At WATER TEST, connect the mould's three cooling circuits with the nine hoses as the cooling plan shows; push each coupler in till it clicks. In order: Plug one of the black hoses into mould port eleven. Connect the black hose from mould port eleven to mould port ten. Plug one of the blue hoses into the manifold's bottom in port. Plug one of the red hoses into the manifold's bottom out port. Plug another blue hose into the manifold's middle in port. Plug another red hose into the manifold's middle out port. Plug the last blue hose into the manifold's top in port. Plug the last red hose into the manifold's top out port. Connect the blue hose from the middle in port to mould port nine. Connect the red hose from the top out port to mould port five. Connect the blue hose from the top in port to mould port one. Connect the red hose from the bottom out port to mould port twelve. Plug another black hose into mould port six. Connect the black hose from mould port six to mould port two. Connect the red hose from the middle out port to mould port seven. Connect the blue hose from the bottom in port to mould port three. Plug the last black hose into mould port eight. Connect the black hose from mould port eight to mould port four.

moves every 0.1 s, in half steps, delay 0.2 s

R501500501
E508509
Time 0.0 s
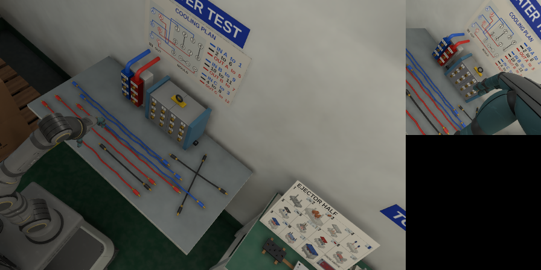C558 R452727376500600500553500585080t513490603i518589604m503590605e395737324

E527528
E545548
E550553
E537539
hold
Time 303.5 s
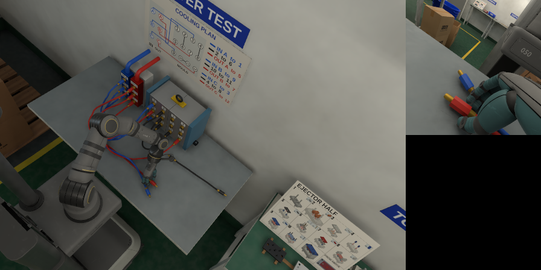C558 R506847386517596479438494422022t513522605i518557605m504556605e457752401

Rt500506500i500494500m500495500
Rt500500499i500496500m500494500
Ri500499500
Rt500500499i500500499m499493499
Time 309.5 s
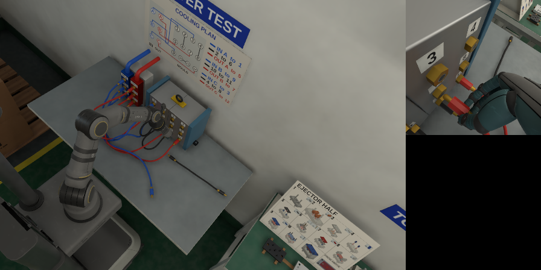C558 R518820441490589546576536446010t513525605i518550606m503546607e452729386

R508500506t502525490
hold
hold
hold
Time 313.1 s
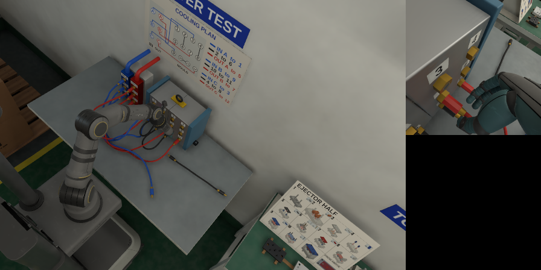C558 R517814440492588546575536444024t513521605i518557605m503558605e449725383

R459448451499550501500
R457450450499552501500
R459454451499546501500
R463460455500536500500
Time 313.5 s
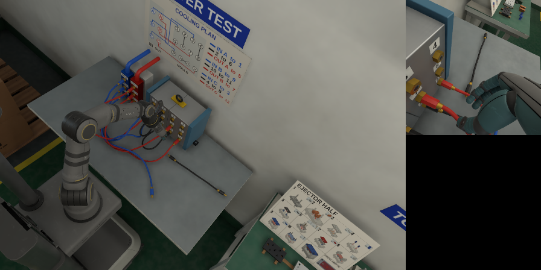C558 R510805432504588547558536427024t513521605i518557605m503558605e442719375

R477474470499522501500
hold
hold
R501498501
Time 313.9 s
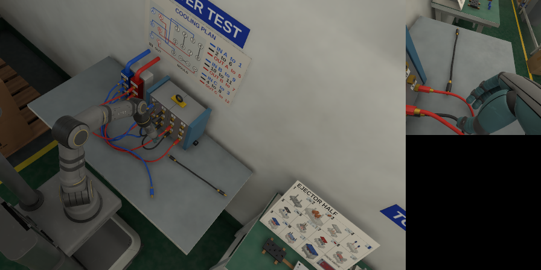C558 R504798425513588545542537417024t513521605i518557605m503558605e440716369

hold
B500501500
B501509500
B503523500
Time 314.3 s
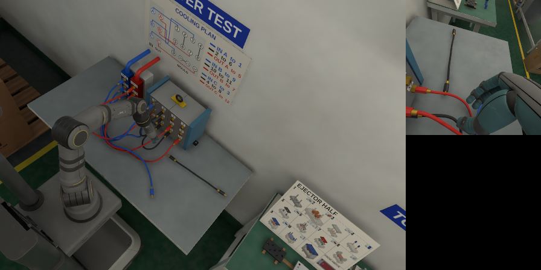C558 R504798425513588545541536416024t513521605i518557605m503558605e440716369

B505539500
B506550501
B506555501
B506554501
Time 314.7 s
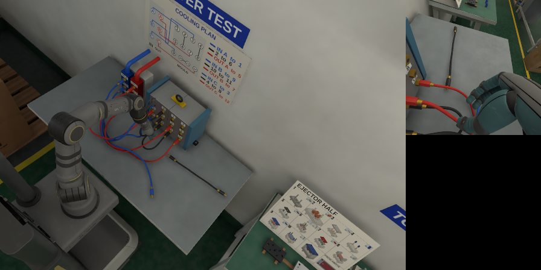C558 R497798433513588545541536416024t513521605i518557605m503558605e430716379

R501500499 B505547500
B504535500
B502519500
hold
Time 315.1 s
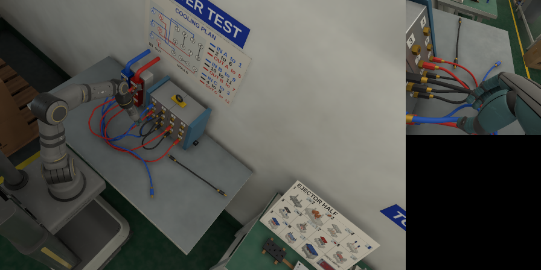C558 R481798448513589545541536416024t513521605i518557605m503558605e416716393

hold
hold
hold
hold
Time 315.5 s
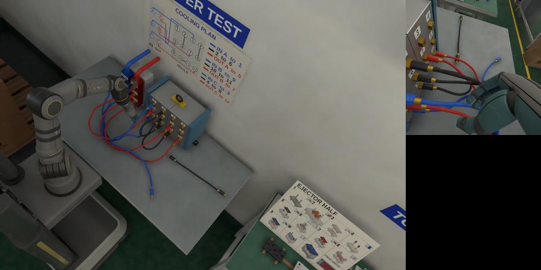C558 R480798450513588545541536416024t513521605i518557605m503558605e415716394

hold
R510502476497508500500
R518506452496520498500
R529510426493536498500
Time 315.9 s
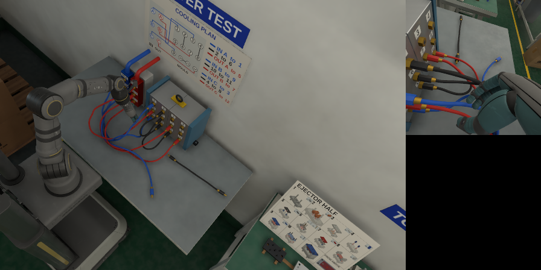C558 R479798450513589545541536416024t513521605i518557605m503558605e415716394

R533512413490548498500
R538514406486558500500
R539514405483566500500
R538514409482568501500
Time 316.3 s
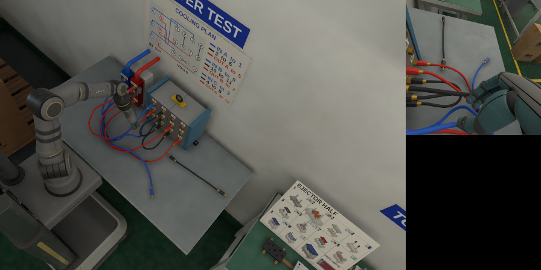C558 R484800437523590537522532408024t513521605i518557605m503558605e416716394

R538514412483570502500
R535516417484568504500
R536520419484568507500
R534524423486568508500
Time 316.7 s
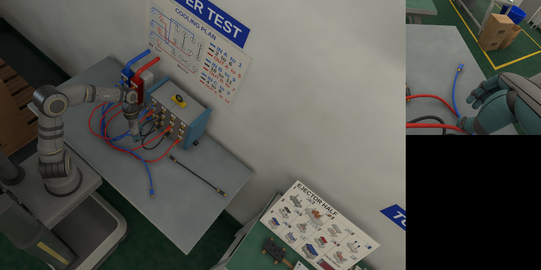C558 R491803420533593515481522404024t513521605i518557605m503558605e420720402

R536530425487570510500
R534536426488568511500
R534542426490568512500
R534552426490568512500
